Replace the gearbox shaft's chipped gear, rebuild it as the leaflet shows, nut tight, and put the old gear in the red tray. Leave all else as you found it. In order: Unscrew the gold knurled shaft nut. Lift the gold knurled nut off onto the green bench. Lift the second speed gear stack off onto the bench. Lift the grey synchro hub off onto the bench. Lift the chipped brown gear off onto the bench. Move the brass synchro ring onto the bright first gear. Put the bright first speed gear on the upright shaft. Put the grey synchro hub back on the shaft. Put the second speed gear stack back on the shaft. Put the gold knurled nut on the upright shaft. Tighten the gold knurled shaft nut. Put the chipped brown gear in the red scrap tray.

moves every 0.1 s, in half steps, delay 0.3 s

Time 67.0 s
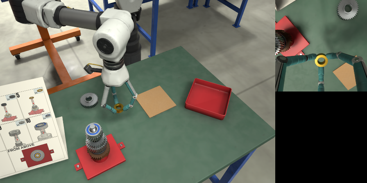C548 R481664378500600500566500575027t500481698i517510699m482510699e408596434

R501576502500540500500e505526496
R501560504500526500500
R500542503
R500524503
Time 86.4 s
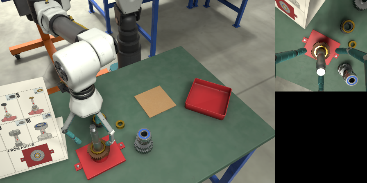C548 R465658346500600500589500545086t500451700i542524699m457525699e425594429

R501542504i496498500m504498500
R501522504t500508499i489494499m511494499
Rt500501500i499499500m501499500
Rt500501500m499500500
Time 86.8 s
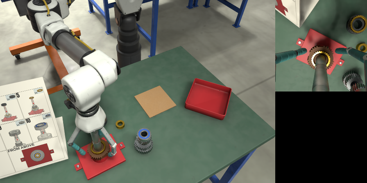C548 R465674346500600500589500545083t500452700i541524699m458524699e422601429

Rm498501501
Rt500507499i492495499m508495499
Rt500513498i483490497m517490497
Rt500500501i497498500m501500500
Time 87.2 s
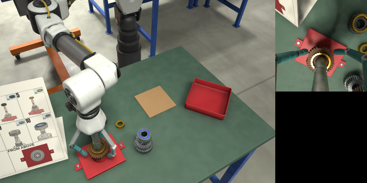C548 R465676346500600500589500545077t500455699i538522699m461522699e422602429

Rt500505500i494496499m507497499
Rt500512499i486492498m515492498
Rt500519496i478488495m523487495
R501492504
R501480504t500517497i479487495
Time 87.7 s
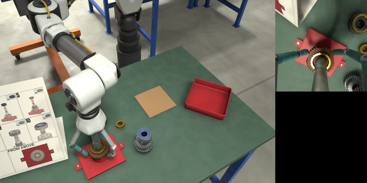C548 R465677346500600500589500545072t500457700i536521699m463521699e422602429

R501468504t500516497
R501460504
R501462504
R501470504
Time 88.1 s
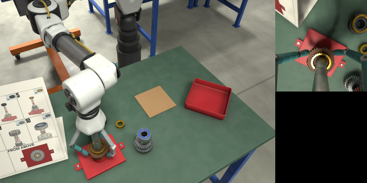C548 R465676346500600500589500545070t500459699i535521699m464521699e421602429

hold
hold
hold
hold
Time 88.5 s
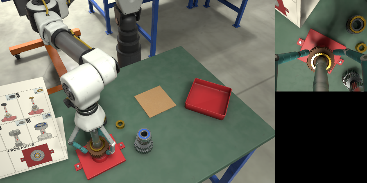C548 R465672346500600500589500545070t500459699i535521699m464521699e421601429

hold
hold
R501492504
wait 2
R501472504
R501452504
R504422505e520472497
R502400506i478488495m522486495e523458500
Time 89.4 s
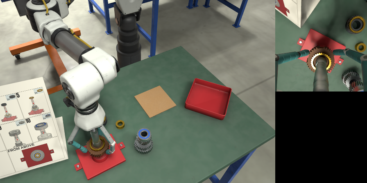C548 R465671346500600500589500545070t500459699i535521699m464521699e422600429

R502382506e530452500
R502374506e537450499
R502372506e546450497
R502374509e546448500
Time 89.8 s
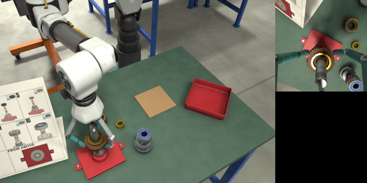C548 R465660346500600500589500545070t500459699i535521699m464521699e422596429

R506382528e519450508
R511396554
R520424588
R525456617
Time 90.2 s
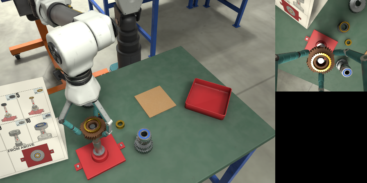C548 R465642346500600500589500545070t500459699i535521699m464521699e427588430

R531480635
R534490646e412508530
R535492650e422508530
R535498650e430506531
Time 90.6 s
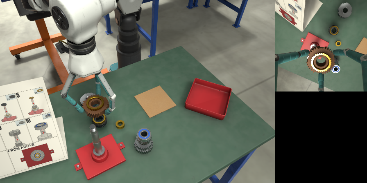C548 R468631359500600499589501545070t500459699i535521699m464521699e419583433

R533518644e440512526
R532542634e447518523
R527574613
R522600591
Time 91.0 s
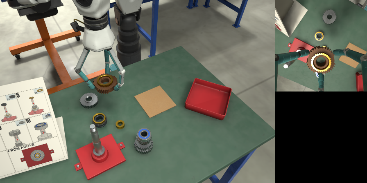C548 R473631381500600499589501545070t500459699i535521699m464521699e405584437

R513620563
R509632541
R505638524e480550503
R503640513
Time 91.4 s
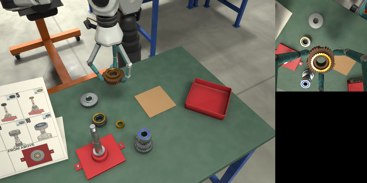C548 R477643398499600499589501545070t500459699i535521699m464521699e398588440

R500636507
R501630504
R501610504
R501588504
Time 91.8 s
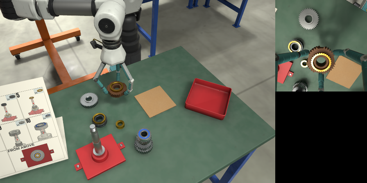C548 R477665401499600500589500545070t500459699i535521699m464521699e395596441

R501560504
R501540504
R501522504e500506500
Re500500500
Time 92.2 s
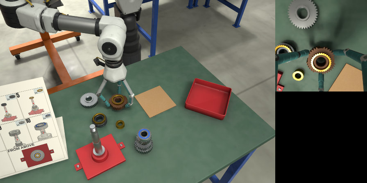C548 R477683402500600500589500545070t500459699i535521699m464521699e394603440

hold
hold
hold
hold
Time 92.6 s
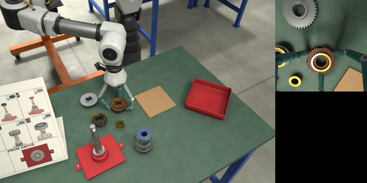C548 R477688402500600500589500545070t500459699i535521699m464521699e394604440

R501498502t500508499i489493498m511493498
R501496502t500501500i500500501m501500500
Rt500499500i501501500m499500500
R501492502t500499500i501501500m499501500
R501486502t500498500i501501500m498501500
R501478502t500499500i500500499m499500500
R502474503t500497500i502501500m498501500
R504472505t500498500
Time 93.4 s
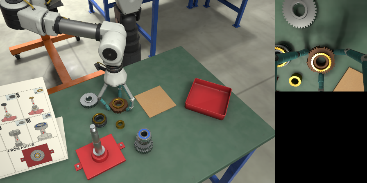C548 R477688402500600500589500545074t500457699i537522700m462522699e394604440

R504478505i502501500
hold
Ri501500500
Rt500503500i498498500m502499500
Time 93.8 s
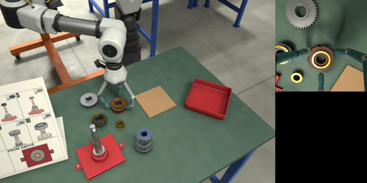C548 R478684402500600500589500545078t500454699i539523699m460523699e394603440

Rt500508500i493495500m507496500
Rt500502500i497498500m503498500
Rt500507500i490494499m510494499
Rt500503500i498499500m502499500
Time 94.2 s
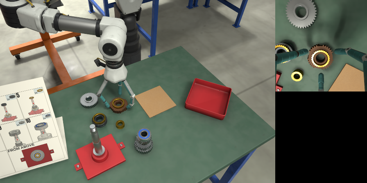C548 R478683402500600500589500545077t500456699i539523699m461523699e394603440

Rt500504500i496498500m504498500
Rt500504500i495497500m505497500
Rt500510498i487492497m514492497
Rt500502500i497498500m503498500
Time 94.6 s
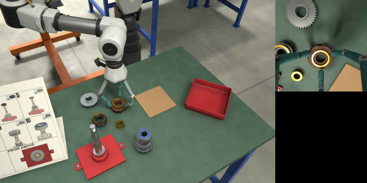C548 R478683402500600500589500545060t500463699i531518699m469518699e394603440

R500502503t500497501i505503501m495503501
R500504503
R500506503
R501504502
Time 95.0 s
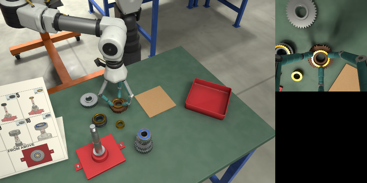C548 R478683402500600500589500545045t500469698i524513698m476514698e394603440

hold
R502500503
hold
hold
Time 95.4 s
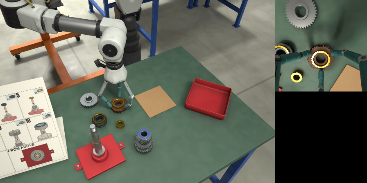C548 R478684402500600500589500545058t500464700i531518699m469518699e394603440

hold
Rt500503500i498499500m502499500
Rt500505500i496498500m504498500
Rt500505500
R500498503t500505500i496498500m504498500
Rt500499500i496498500m504498500
Rt500499500i496498500m504498500
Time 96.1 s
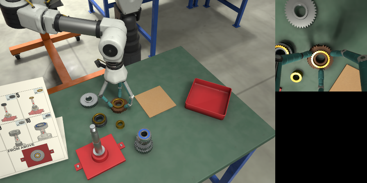C548 R478684402500600500589500545053t500468700i529516699m471516699e394603440

Ri496497500m504498500
Rt500506499i496498499m504498499
Rt500511497i490494497m510494497
Rt500515496i485491495m516491495
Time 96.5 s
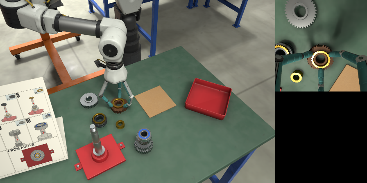C548 R478684402500600500589500545048t500468700i525515699m474515700e394603440

Rt500513497i484491495
R501496502
hold
Rm516491495
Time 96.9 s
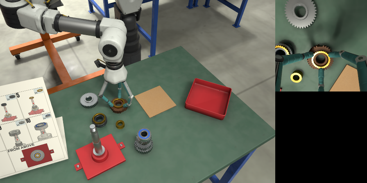C548 R478684402500600500589500545044t500471699i524514699m475515699e394603440

R501494502
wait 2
R502494503
hold
R501494504
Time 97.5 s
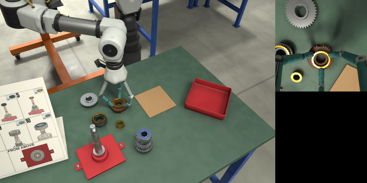C548 R478684402500600500589500545044t500471699i524514699m476515699e394603440

R500492503
R500490503
R501486502
R501482502
R501476502i483492495
R501472504
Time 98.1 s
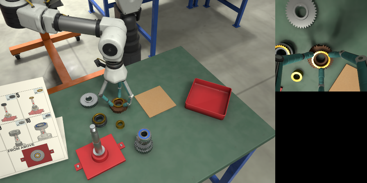C548 R478683402500600500589500545044t500471699i524514699m476515699e394603440

R501472504
R501478504
hold
hold
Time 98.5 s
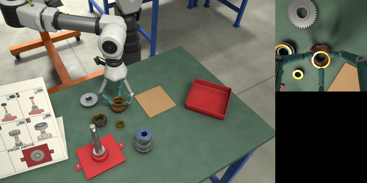C548 R478681402500600500589500545044t500471699i524515699m476515699e394602440

hold
hold
hold
hold
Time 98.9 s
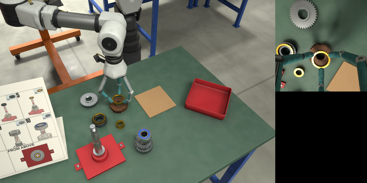C548 R478678402500600500589500545044t500471699i524515699m476515699e394601440

R500498500
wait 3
R497484502
R488472504
R465462510t500511498i483492495m516492496
R438464515e450490536
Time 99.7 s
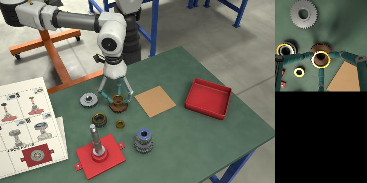C548 R478678402500600500589500545044t500471699i524515699m476515699e394602440

R412474520e427500553
R394486523
R393496522
R402498520
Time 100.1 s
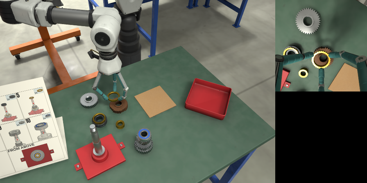C548 R472674402500600500589500545044t500472699i524515699m476515699e390601443

R422500517
R443500514
R466498511
hold
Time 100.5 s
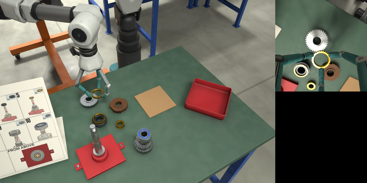C548 R455673405500600500589500545044t500472699i524515699m476515699e378602453

Rm517492495
hold
hold
R492510506
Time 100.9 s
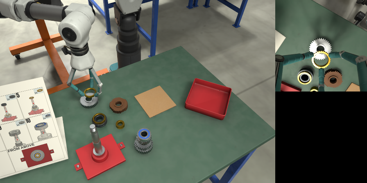C548 R449673406500600500589500545044t500472699i524515699m476515699e373604458

R485522509
R480540513
R481548512
R489546509
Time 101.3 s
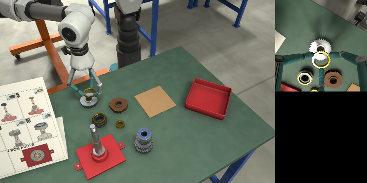C548 R449674407500600500589500545044t500472699i524515699m476515699e373604458

R495536506
R498526504
R500518503
R501512502
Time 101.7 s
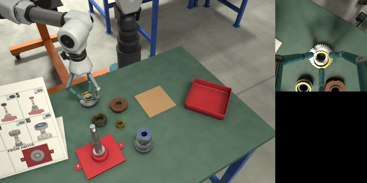C548 R446681408500600500589500545044t500472699i524515699m476515699e371606460

hold
Rt500510498i484493495
hold
hold
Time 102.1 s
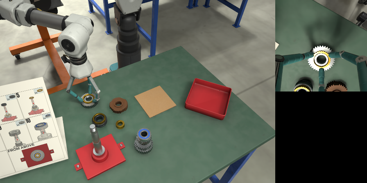C548 R446684408500600500589500545044t500472699i524515699m476515699e370607461

R501498504t500505499i492497498m508496498
Rt500499500i500500501m499500500
R501496504i501500500
hold
R502492503t500499500i501501500m500501500
R502490503t500498500i501501500m499501500
Rt500492500i507504500m493504500
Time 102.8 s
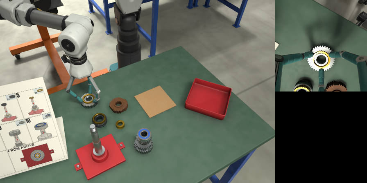C548 R446684408500600500589500545047t500470699i525516699m474516699e370607461

Rt500487500i512506500m488506500
Rt500484500i515508500m485508500
Rm489505500
Rt500494500i506503500
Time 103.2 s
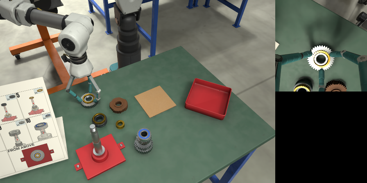C548 R446684408500600500589500545057t500465699i529518699m471518699e370606460

hold
hold
hold
R501506502
R501516502
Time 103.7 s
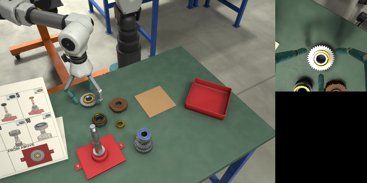C548 R446684408500600500589500545085t500451699i542525699m458525699e370606460

R501520502
R503518500t500503500i498498500m502499500
R504514502i496497500m504498500
Rt500509499i489493499m511493499
Rt500501500i499500500m501500500
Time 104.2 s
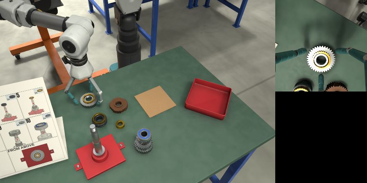C548 R446686408500600500589500545085t500451699i542525699m458525699e371607460

R500500503t500500501i501501500m499500500
Rt500498501i503502501m497502501
Ri500500501m504498500
hold
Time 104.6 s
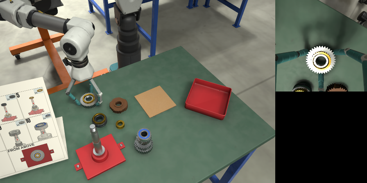C548 R446688408500600500589500545074t500456699i537522699m463521699e371607460

Ri500499500
Rt500501499i499499499m501499500
Rt500508499i491495498m509495499
Rt500514498i482490497m517490497
Rt500517497i478488496m522487495
hold
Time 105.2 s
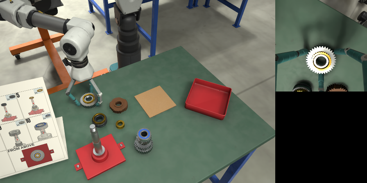C548 R446688408500600500589500545075t500455700i538522700m464521699e371607460

R501490502
R501478502m522488495
R502466503t500514498
R502456503
R501460504
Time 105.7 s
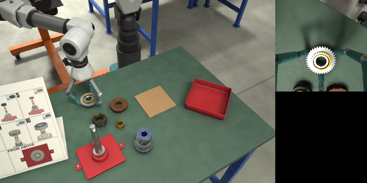C548 R446688408500600500589500545068t500459699i535521699m465520699e371607460

R501468502
R501480502
hold
hold
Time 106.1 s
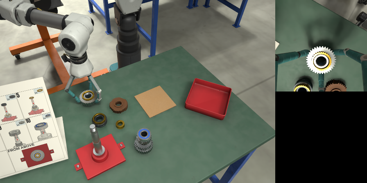C548 R446683408500600500589500545068t500459699i536521699m466520699e371607460

hold
R501476504
R501454504
R501420504
R501392502
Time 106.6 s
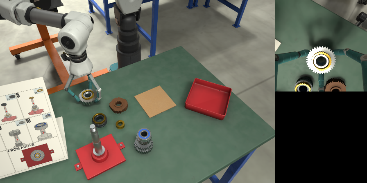C548 R446682408500600500589500545068t500459699i536521699m466520699e371606460

R501370502e505472494
R503356500e509468488
R505350494e518462481
R508350481e532458473
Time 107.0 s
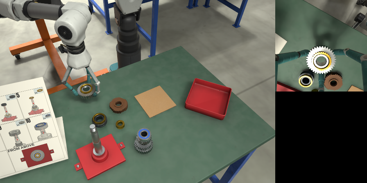C548 R446670408500600500589500545068t500459699i536520699m466520699e371605460

R515360458e544454461
R520374434e558450450
R529404407e570452444
R536434386
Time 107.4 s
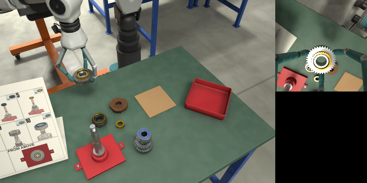C548 R447648406500600500589500545068t500459699i536520699m466520699e373599458

R539462374
R540480365
R541490363
R541494363e618480437
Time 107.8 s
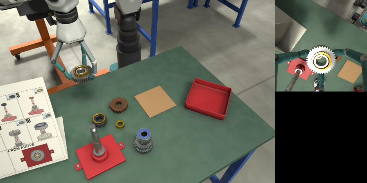C548 R451634391500600501589500545068t500459699i536520699m466520699e384591449

R541494363i478490495m521487495e627478442
R542496367
R537502381
R530512401
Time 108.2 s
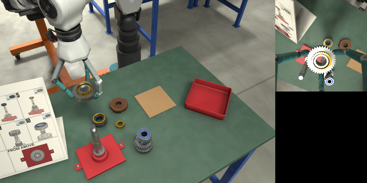C548 R458633369500600502589499545068t500459699i536520699m466520699e400588439

R520522431
R511528459
R505522481
Ri480488495m522488495
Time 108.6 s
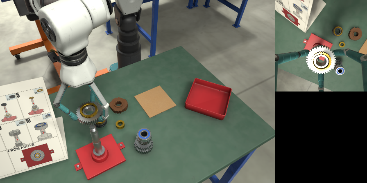C548 R464634350500600501589499545068t500459699i535521699m465520699e422585431

hold
hold
hold
R499494506
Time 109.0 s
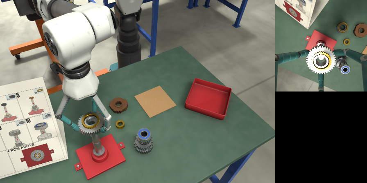C548 R465638346500600500589500545068t500459699i535521699m466520699e429587429

hold
R499494508
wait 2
R500492507
Ri478489495
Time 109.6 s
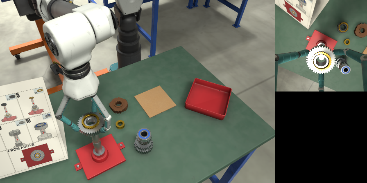C548 R465639346500600500589500545068t500459699i536520699m466520699e429587429

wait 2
R502508506
R501526504
R501548504e495524496
R501566504e491532495
